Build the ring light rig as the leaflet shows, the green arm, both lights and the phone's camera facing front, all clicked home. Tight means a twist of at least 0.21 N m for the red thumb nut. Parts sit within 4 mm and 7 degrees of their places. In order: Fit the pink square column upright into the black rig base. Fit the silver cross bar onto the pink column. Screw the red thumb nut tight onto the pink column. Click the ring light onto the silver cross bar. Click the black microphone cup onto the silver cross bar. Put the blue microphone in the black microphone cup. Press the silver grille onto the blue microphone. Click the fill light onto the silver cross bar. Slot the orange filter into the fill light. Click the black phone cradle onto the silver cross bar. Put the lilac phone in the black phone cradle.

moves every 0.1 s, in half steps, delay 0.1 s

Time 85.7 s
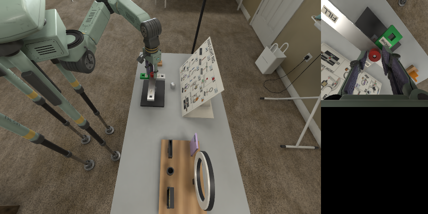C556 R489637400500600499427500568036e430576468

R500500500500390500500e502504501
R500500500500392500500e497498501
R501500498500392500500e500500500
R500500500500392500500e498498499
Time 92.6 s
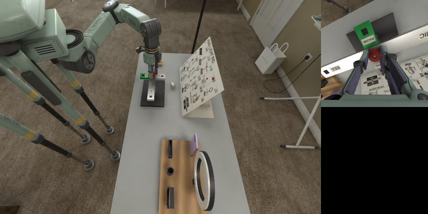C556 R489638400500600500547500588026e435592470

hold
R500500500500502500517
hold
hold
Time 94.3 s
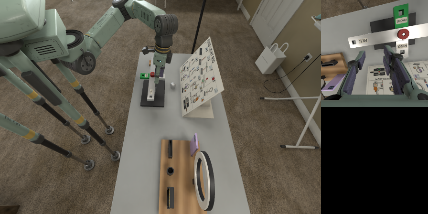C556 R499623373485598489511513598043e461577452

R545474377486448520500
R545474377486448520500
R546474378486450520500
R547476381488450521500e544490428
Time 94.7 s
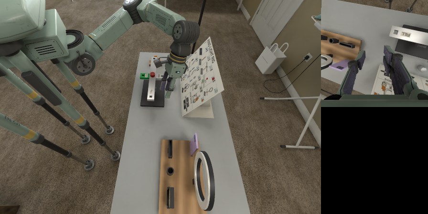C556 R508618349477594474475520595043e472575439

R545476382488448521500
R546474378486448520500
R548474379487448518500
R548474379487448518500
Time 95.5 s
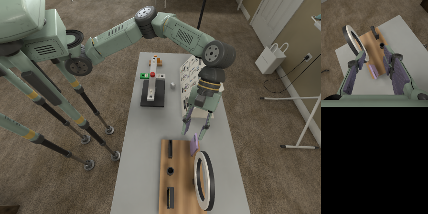C556 R530605292483578440409512540043e488572399

R547482391487450518500
R538500414489462513500
R526520442494474508500
R514532471496484505500
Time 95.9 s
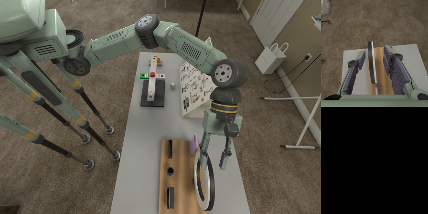C556 R539603270494572431400501509043e490573384

R508536493
R504526502
hold
hold
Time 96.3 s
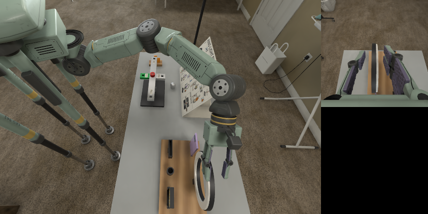C556 R540609268497571429400500504043e491575385

hold
R501516503
R499530502
R500542500
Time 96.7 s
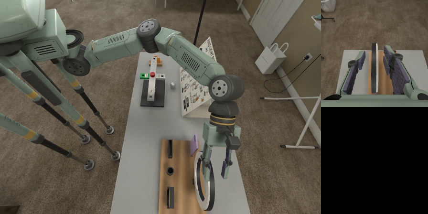C556 R540610268497571429400500504043e491576385

R499548502e505514509
R499546502
R499534502
R500520500
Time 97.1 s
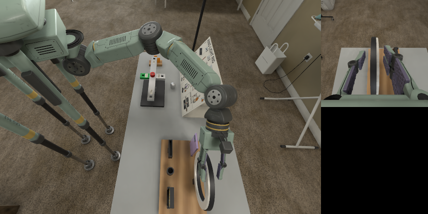C556 R540620268497571429400500504043e492579387

hold
hold
R498498499500500500460
R500500500500500500460
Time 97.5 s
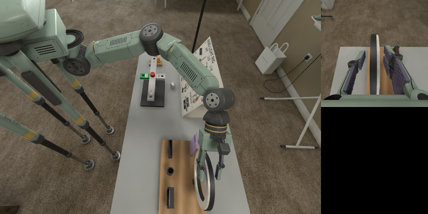C556 R540622268497571429400500504043e492580387

R500500500500500500460
R500500500500500500463
hold
hold
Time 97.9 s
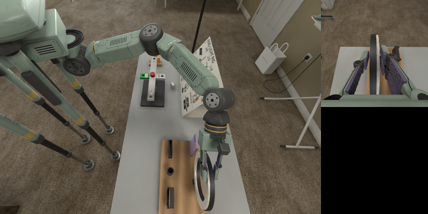C556 R540622268497571429400500504021e492581387

hold
hold
hold
hold
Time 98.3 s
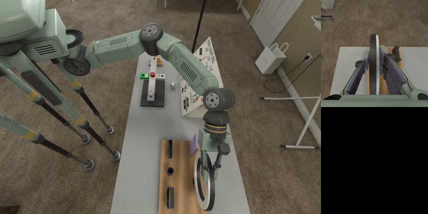C556 R540622268497571429400500504019e492581387

hold
hold
R500482500
R500462500
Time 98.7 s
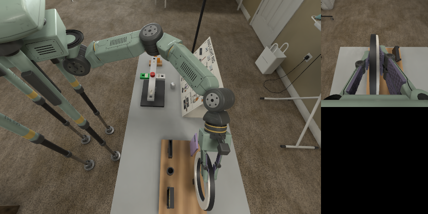C556 R540622268497571429400500504019e492581387

R496440500
R490422497
R478404494
R468388493e487468494
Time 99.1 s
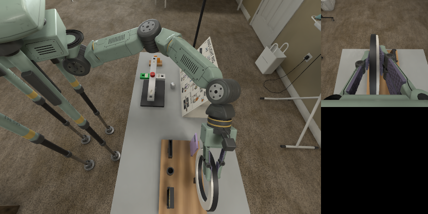C556 R539611268497571429400500504019e491575386

R462394506e495488506
R464410523e497494521
R468426547e497498543
R468444569498500499500e495496564
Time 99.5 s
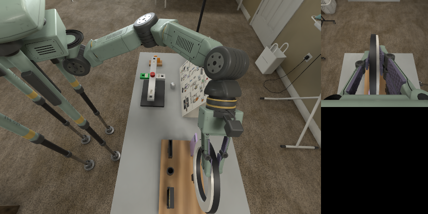C556 R531586271497571430400500504019e488570390

R472468593e497512588
R474484612e494524604
R477496625e484524610
R476500631
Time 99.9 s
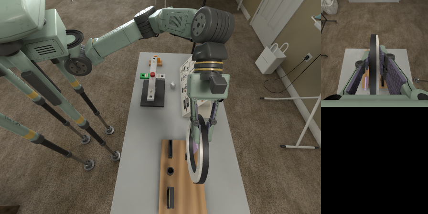C556 R524579292499570429400501503019e485573412

R475502628
R476502631
R476502631
R475502633
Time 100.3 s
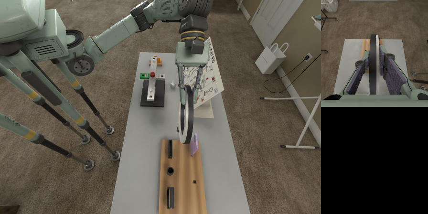C556 R519579317499570429400501503019e479577430

R476502631
R476504631e434520579
R475504633e427518576
R474500630
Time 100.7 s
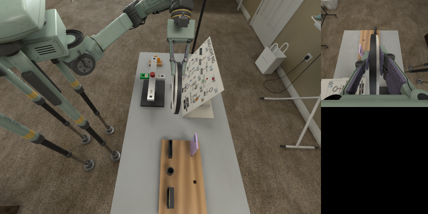C556 R514579346498570429400501503019e465583450

R476500631
R476502631
R476502631
R478504627
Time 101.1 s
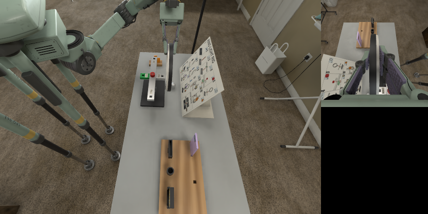C556 R508579375498570429400501503019e451590462

R479510610
R485514584
R492512547502500501500
hold
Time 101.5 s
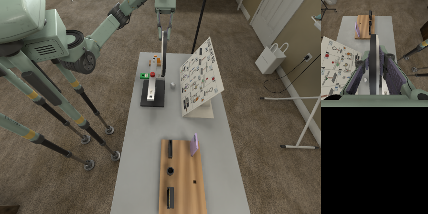C556 R503581400498570429400501503019e440596469

hold
hold
R500506500
R498512499
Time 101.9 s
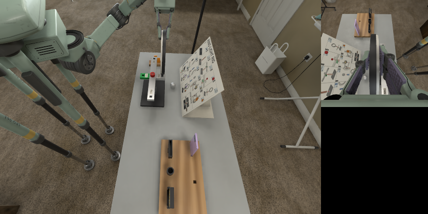C556 R503582400498571430400500503019e440596469

R498516499
R500518500
R500518500
R500518500
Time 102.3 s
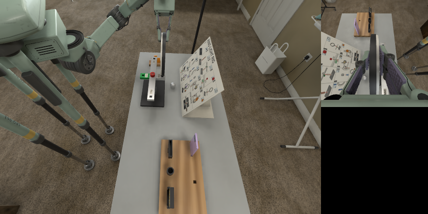C556 R503585400498571430400501503019e439598470

hold
R500510500499500502500
hold
hold
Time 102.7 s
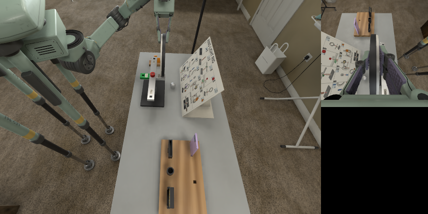C556 R503586400498571429400501503019e438600470

R501516498
R501524498e491510505
R503532499
R501530498
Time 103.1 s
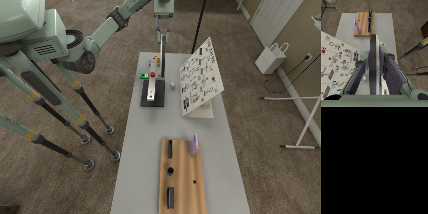C556 R503587400499570428400501503019e437600470

R504532497
R504530497
R502522496
R502514496
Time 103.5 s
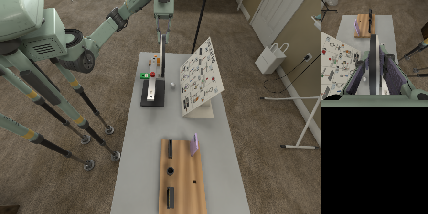C556 R503587400499569427400502503019e437601470

R502504496
R501496498
R500494500
hold
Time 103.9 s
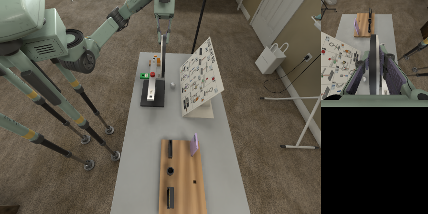C556 R503587400498570428400500503019e438600470

hold
R497494501502500501516
hold
hold
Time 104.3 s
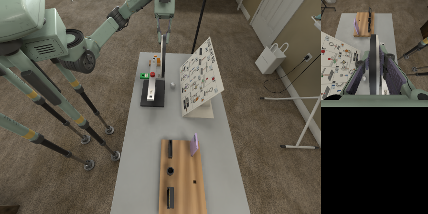C556 R503587400498570429400500503019e438600470

hold
hold
hold
R501494507
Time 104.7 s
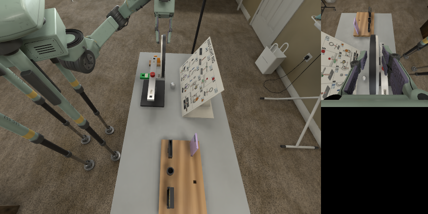C556 R503586400498571429400500503035e438599470

R502482519
R500466522507498499500
R499448515518494500500e495430491
R497442501529490501518e491396482
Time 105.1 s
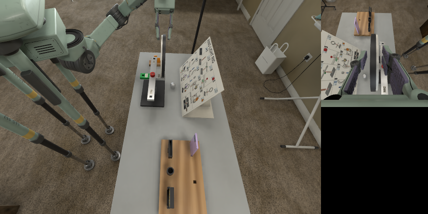C556 R503582403498572431400500503035e438595470

R496446485536486500500e491390473
R496462480531488500500
R499484488
hold
